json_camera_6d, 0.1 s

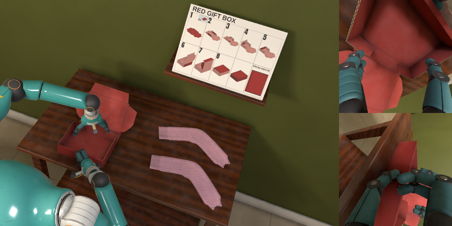R -409 208 1646, -56 -28 78, -14 -90 -42, 0, tips 0 0 146, 12 11 108, -12 11 108. L -363 85 1691, -18 54 82, -94 15 -30, 126, tips 0 76 145, 12 -74 146, -12 -74 147. Base. Camera 1455, 13 -66 -74
{"right": {"position": [-0.409, 0.208, 1.646], "rotation": [-0.817, 0.345, -0.461, -0.139, -0.896, -0.423], "gripper": 0.000, "thumb": [0.000, 0.000, 0.146], "index": [0.012, 0.011, 0.108], "middle": [-0.012, 0.011, 0.108]}, "left": {"position": [-0.363, 0.085, 1.691], "rotation": [0.288, 0.827, -0.483, -0.941, 0.151, -0.301], "gripper": 0.126, "thumb": [0.000, 0.076, 0.145], "index": [0.012, -0.074, 0.146], "middle": [-0.012, -0.074, 0.147]}, "base": [0.000, 0.000, 0.000]}

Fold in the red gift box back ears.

{"right": {"position": [-0.409, 0.208, 1.646], "rotation": [-0.817, 0.345, -0.462, -0.139, -0.896, -0.422], "gripper": 0.000, "thumb": [0.000, 0.000, 0.145], "index": [0.012, 0.012, 0.108], "middle": [-0.012, 0.011, 0.108]}, "left": {"position": [-0.358, 0.080, 1.696], "rotation": [0.179, 0.849, -0.498, -0.971, 0.070, -0.230], "gripper": 0.126, "thumb": [0.000, 0.076, 0.145], "index": [0.012, -0.074, 0.147], "middle": [-0.012, -0.073, 0.147]}, "base": [0.000, 0.000, 0.000]}
